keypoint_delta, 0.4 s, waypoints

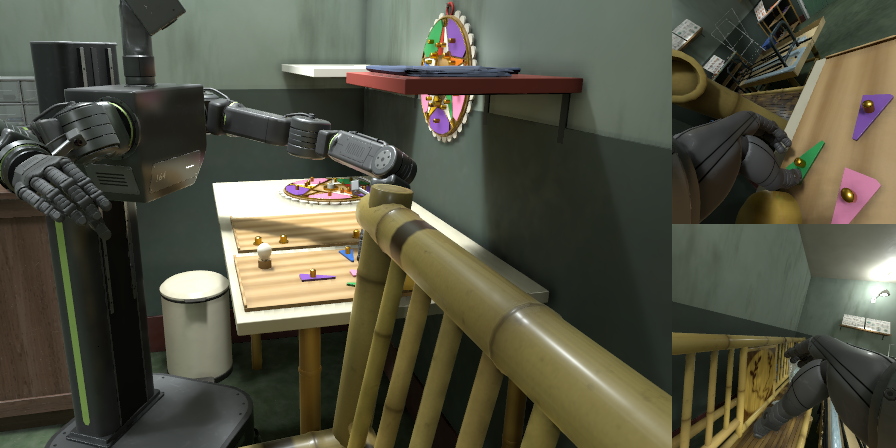R -261 179 608, 69 69 -20, 32 -54 -78, 81, tips 13 -10 103, 18 89 104, 3 90 105, -11 90 102, -24 88 86. L 69 387 1009, 0 100 0, 35 0 94, 30, tips 12 -18 105, 20 -61 105, 5 -61 106, -9 -34 56, -18 -33 49. Base. Camera 437, 0 29 96, 100 -1 0

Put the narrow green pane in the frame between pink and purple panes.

R500500500i500500500m500500500r500500500 L500502499502500504499500496t500501500i500499500r500500500l500500499 B500500500
